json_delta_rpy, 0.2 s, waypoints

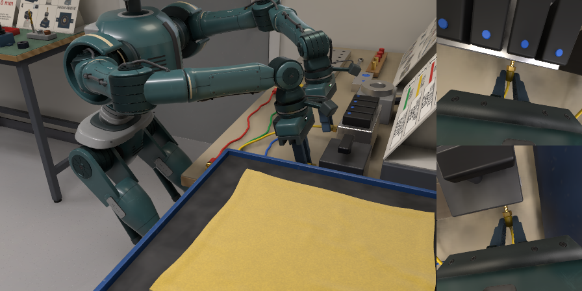R 600 -218 51, 26 1 -97, 0 -100 -1, 16. L 600 -13 51, 25 0 -97, 0 -100 0, 16. Base. Camera 798 -1014 547, -40 78 -48, 90 44 -4

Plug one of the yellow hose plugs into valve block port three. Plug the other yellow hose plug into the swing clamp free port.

{"right": {"position": {"x": 10.0, "y": 0.1, "z": 0.0}, "rotation": {"roll": 0.0, "pitch": -0.1, "yaw": 0.0}, "grip": 0.00}, "left": {"position": {"x": 9.9, "y": 0.0, "z": -1.0}, "rotation": {"roll": 0.4, "pitch": -0.3, "yaw": 0.0}, "grip": 0.00}, "base": {"forward": -0.1, "left": -0.2, "turn_left": 0.0}}
